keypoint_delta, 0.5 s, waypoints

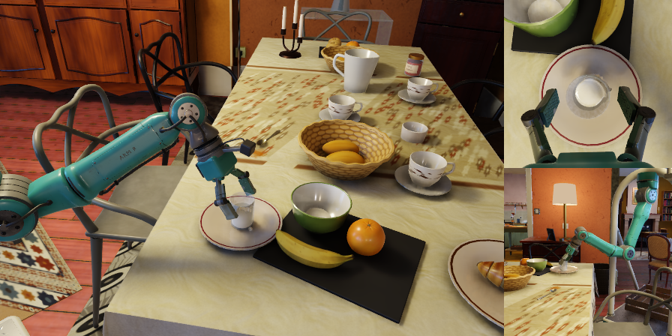R -12 533 683, 48 85 -21, -41 0 -91, 84. Camera 595, 1 54 84, 100 -2 0

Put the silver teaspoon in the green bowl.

R496464503498501504498503504
